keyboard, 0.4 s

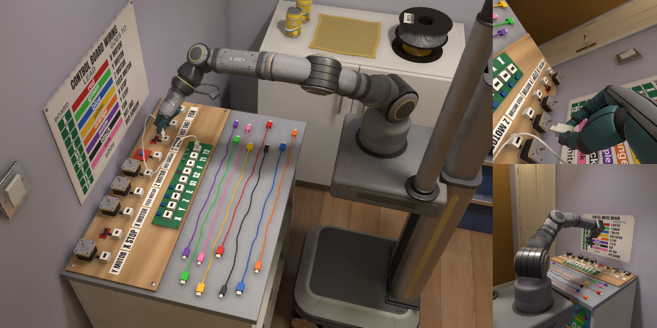R -227 920 973, -40 92 -1, -45 -21 -87, 1, tips 13 30 105, 13 50 106, 6 37 53. Base. Camera 1960, 0 74 68, 100 0 0

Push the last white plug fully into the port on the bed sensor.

> a21 f64 w29 i9 q7 j9 x1
